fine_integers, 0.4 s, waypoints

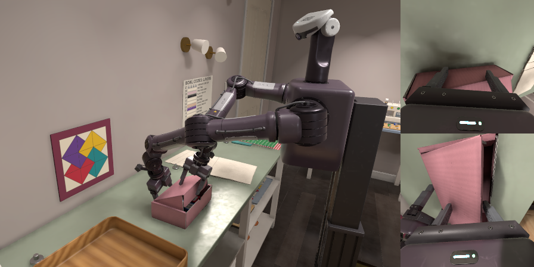R 502 39 932, 29 14 -95, -95 13 -27, 74. L 621 41 875, -6 -39 -92, -11 -91 39, 90. Base. Camera 137 983 1517, 31 -90 -32, -94 -34 4
50161,3877,93202,-18876,21021,-1304,7404,62099,4112,87509,27351,-1701,-506,9036,0,0,0

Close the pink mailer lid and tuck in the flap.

49079,4004,92670,-19432,21928,454,7632,61948,4125,87427,27357,-1656,-490,9036,24,-10,-2
